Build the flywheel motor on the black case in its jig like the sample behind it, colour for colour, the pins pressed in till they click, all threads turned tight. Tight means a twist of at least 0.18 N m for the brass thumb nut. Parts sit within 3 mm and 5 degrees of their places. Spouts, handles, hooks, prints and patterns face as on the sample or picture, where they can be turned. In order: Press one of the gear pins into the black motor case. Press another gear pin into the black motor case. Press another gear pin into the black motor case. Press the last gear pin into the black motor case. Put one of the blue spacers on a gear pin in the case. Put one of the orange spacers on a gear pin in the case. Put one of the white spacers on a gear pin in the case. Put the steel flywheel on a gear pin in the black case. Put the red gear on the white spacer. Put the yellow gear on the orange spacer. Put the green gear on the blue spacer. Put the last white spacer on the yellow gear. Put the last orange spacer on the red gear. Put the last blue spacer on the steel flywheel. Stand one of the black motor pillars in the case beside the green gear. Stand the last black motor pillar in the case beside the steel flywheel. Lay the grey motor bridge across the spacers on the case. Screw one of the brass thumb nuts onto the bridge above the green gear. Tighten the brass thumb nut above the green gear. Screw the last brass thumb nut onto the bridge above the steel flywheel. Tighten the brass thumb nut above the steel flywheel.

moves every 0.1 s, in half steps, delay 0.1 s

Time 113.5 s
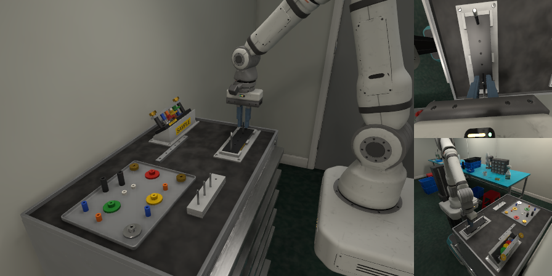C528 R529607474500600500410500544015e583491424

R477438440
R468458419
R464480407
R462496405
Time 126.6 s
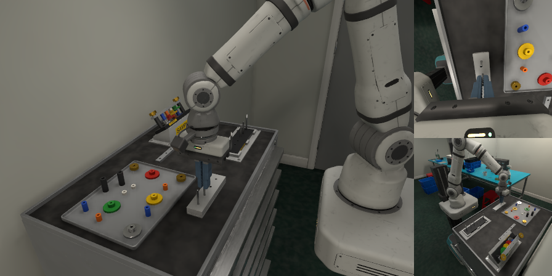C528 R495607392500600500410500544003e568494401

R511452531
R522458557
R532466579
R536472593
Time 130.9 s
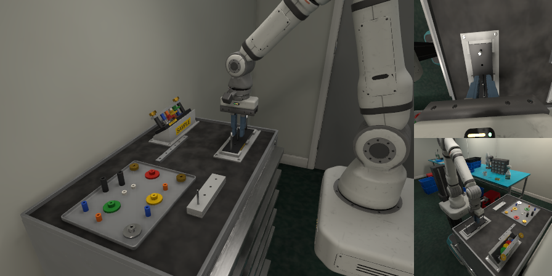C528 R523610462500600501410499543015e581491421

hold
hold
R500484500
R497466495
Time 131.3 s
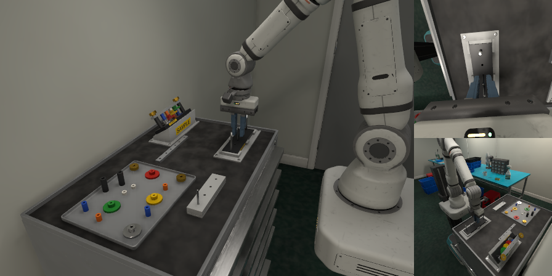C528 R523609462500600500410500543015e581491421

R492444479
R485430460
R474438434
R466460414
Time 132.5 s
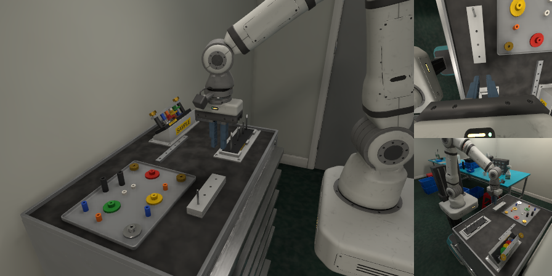C528 R504596415500600501410500543015e584489407

R460514400
R459514402
R461516409
R467518419
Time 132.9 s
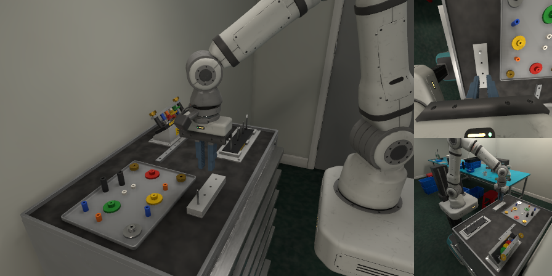C528 R495599394500600501410500543015e575492403

R476518442
R487516467
R494510486
hold
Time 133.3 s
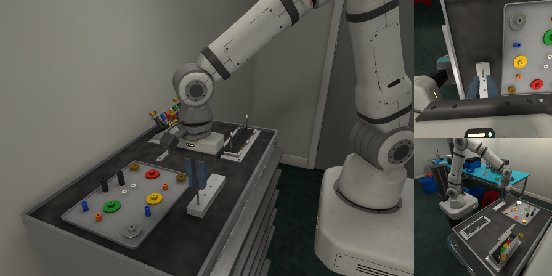C528 R491602384500600500410500543015e568494398

hold
hold
R501508503
R501518503
R501528503
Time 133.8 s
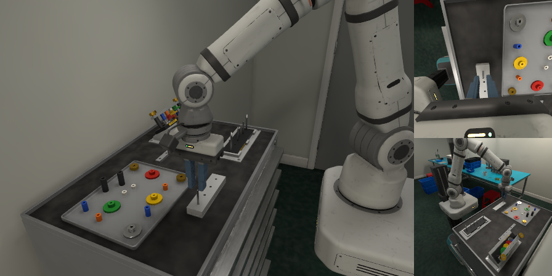C528 R491603384500600500410500543015e568494398

R499532502
R500526500
R500518500
R500508500
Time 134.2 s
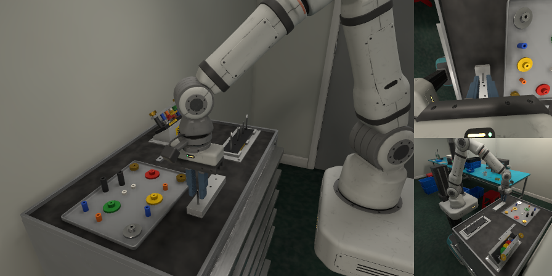C528 R491609384500600500410500543015e564496397

R500504500
hold
R500500500500502500485
hold
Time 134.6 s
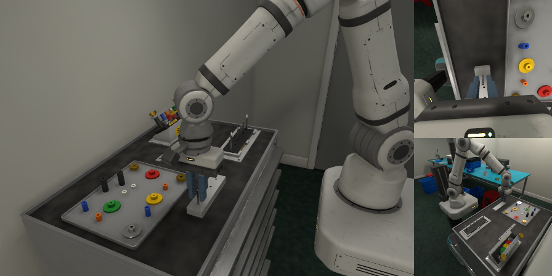C528 R491610384500600500410500543015e564496397

R500500500500500500500
hold
hold
hold
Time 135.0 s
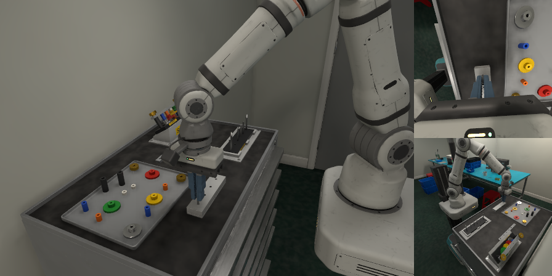C528 R491610384500600500410500544004e564496397

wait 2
R500490500
R500478500
R502462501
R503452505
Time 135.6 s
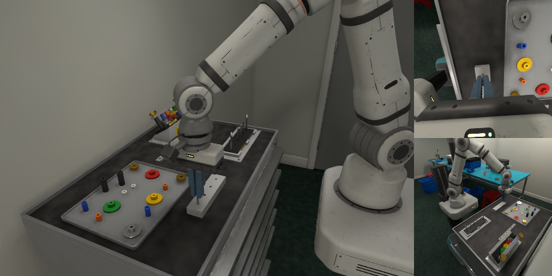C528 R491607384500600500410500544003e565495397

R511454526
R520464550
R531472575
R537476591
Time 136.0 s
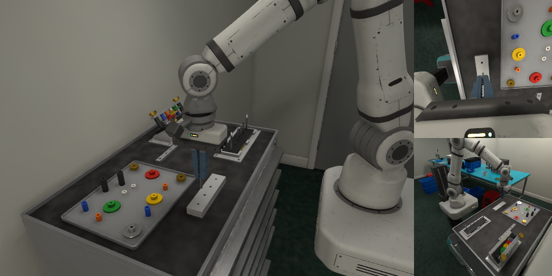C528 R494598391499600500410500544003e572493400

R539480598
R539482598
R539480598
R539480598
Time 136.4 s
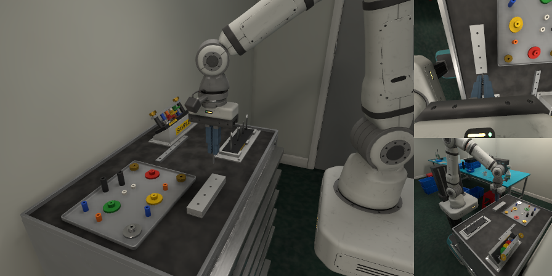C528 R502594411500600499410500544003e582490406

R539480598
R539482598
R539482598
R539480598
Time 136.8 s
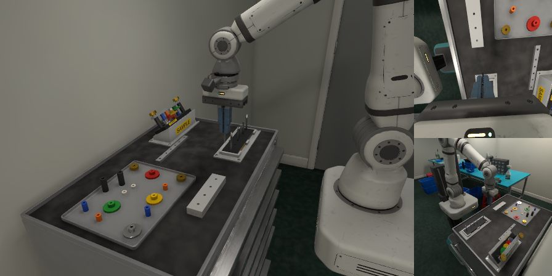C528 R511590432500600499410500544003e589488409

R537482597
R535490590
R528516573
R520546550
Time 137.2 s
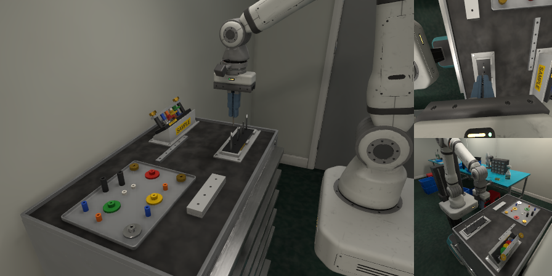C528 R519588451499600500410500544003e592488411

R508570528
R501576511
R500562500
R501540498
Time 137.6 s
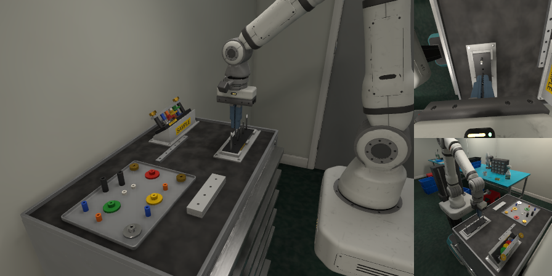C528 R520602456500600500410500544003e586490416

R500516500
hold
R500500500
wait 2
R500502500
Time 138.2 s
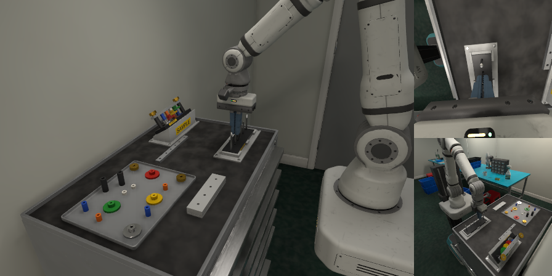C528 R520605456500600500410500544003e583490418

R500506500
R500508500
R500510500
R501510498
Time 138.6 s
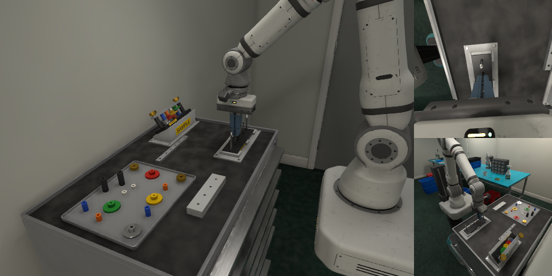C528 R520607456500600500410500544003e582490418

R500510500
R500514500
R500516500
R500518500
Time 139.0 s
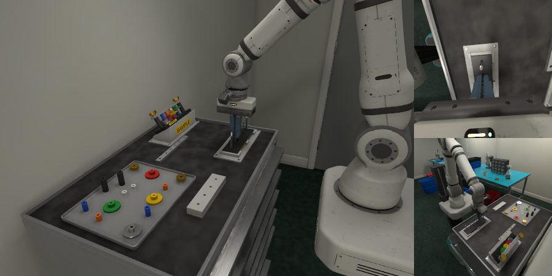C528 R520608456500600500410500544003e581491418

R500520500
R500516500
hold
R500514500
hold
R500512500500500500512
R500508500
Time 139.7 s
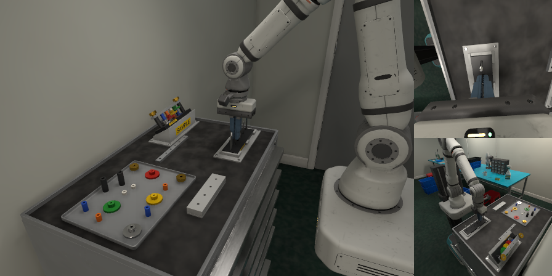C528 R520609456499600500410499544003e581491419

R500502500
hold
R500494500500500500500
R500498500
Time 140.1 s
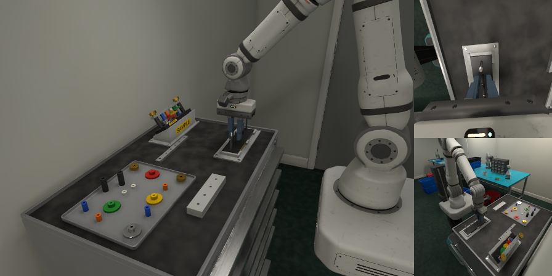C528 R520610456500600500410499544015e581491419

hold
hold
hold
R500484500
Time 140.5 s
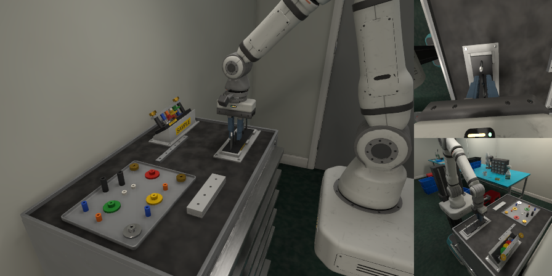C528 R520610456500600500410500544015e581491419

R500464500
R495440490
R484428476500500500505
R465442451
